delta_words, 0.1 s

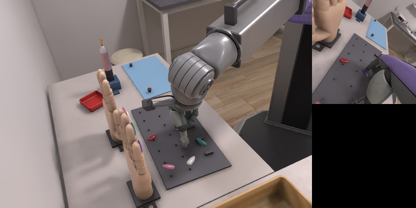R 9 486 495, 2 99 -16, -14 17 98, 42, tips 15 5 121, 15 90 121, 6 36 86, -9 32 78, -18 32 70. Base. Camera 1312, -7 61 79, 99 11 0

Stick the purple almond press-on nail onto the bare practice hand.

R up 1 near 1 tipaway 0 open 1t501501499i500500499m500500500r500500499l501500501 B500500500
